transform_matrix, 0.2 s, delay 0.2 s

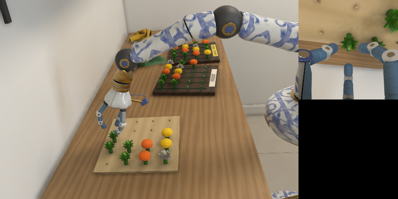R 761 89 73, 33 5 -94, 32 93 16, 43, tips 0 -29 147, 25 14 147, -25 15 146. Base. Camera 469 1045 663, 14 -88 -45, -99 -10 -11
matrix: -0.889 0.322 0.327 0.761 0.355 0.934 0.047 0.089 -0.290 0.158 -0.944 0.073; gripper: 0.043; thumb: 0.000 -0.029 0.147; index: 0.025 0.014 0.147; middle: -0.025 0.015 0.146
base: 0.000 0.000 0.000

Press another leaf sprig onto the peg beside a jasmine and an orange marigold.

matrix: -0.889 0.322 0.326 0.760 0.355 0.934 0.047 0.090 -0.289 0.157 -0.944 0.050; index: 0.025 0.015 0.147; middle: -0.025 0.015 0.147
